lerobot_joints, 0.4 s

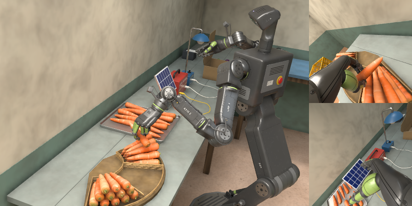R joints 82 33 -63 138 -133 91 -30, 415 10 388, 30 82 -49, 86 -45 -24, 96, tips 15 -12 123, 21 106 124, 4 106 125, -13 107 122, -28 104 102. L joints -32 31 72 119 25 -97 46, 135 654 157, 9 -1 -100, -2 -100 1, 25, tips 15 -27 124, 23 -66 125, 6 -67 125, -10 -43 56, -22 -41 51. Torso joints 462. Base. Camera -881 1528 915, 67 -62 -41, -64 -76 9
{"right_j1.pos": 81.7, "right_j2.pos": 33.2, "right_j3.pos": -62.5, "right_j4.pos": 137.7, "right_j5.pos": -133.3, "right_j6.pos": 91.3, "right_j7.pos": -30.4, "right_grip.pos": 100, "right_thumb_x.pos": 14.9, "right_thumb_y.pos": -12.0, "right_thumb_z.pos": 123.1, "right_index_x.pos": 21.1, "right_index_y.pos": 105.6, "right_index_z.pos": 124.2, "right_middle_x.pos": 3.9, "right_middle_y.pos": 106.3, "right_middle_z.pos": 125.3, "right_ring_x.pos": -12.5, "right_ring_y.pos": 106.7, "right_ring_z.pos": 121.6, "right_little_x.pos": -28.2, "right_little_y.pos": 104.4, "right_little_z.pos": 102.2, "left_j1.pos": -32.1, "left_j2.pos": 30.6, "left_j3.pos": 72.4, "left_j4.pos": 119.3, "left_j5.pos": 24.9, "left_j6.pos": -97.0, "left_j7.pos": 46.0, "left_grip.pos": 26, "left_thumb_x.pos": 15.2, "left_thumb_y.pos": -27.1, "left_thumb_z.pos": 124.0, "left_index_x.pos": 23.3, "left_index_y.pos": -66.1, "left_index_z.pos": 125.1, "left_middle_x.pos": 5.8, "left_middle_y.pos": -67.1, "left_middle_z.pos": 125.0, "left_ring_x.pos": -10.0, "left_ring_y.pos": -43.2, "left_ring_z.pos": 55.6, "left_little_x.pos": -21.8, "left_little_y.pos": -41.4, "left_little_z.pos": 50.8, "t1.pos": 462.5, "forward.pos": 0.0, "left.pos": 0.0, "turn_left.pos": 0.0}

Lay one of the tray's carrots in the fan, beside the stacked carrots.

{"right_j1.pos": 81.7, "right_j2.pos": 33.2, "right_j3.pos": -62.5, "right_j4.pos": 137.8, "right_j5.pos": -133.3, "right_j6.pos": 91.3, "right_j7.pos": -30.4, "right_grip.pos": 100, "right_thumb_x.pos": 14.9, "right_thumb_y.pos": -12.0, "right_thumb_z.pos": 123.1, "right_index_x.pos": 21.1, "right_index_y.pos": 105.6, "right_index_z.pos": 124.3, "right_middle_x.pos": 3.9, "right_middle_y.pos": 106.3, "right_middle_z.pos": 125.3, "right_ring_x.pos": -12.6, "right_ring_y.pos": 106.7, "right_ring_z.pos": 121.6, "right_little_x.pos": -28.2, "right_little_y.pos": 104.3, "right_little_z.pos": 102.2, "left_j1.pos": -31.1, "left_j2.pos": 35.0, "left_j3.pos": 76.3, "left_j4.pos": 109.8, "left_j5.pos": 25.8, "left_j6.pos": -108.3, "left_j7.pos": 51.0, "left_grip.pos": 10, "left_thumb_x.pos": 16.6, "left_thumb_y.pos": -40.5, "left_thumb_z.pos": 120.5, "left_index_x.pos": 22.5, "left_index_y.pos": -59.2, "left_index_z.pos": 123.3, "left_middle_x.pos": 5.5, "left_middle_y.pos": -59.3, "left_middle_z.pos": 122.2, "left_ring_x.pos": -10.1, "left_ring_y.pos": -43.5, "left_ring_z.pos": 55.4, "left_little_x.pos": -21.4, "left_little_y.pos": -41.3, "left_little_z.pos": 50.8, "t1.pos": 462.6, "forward.pos": -0.1, "left.pos": -0.2, "turn_left.pos": 0.0}
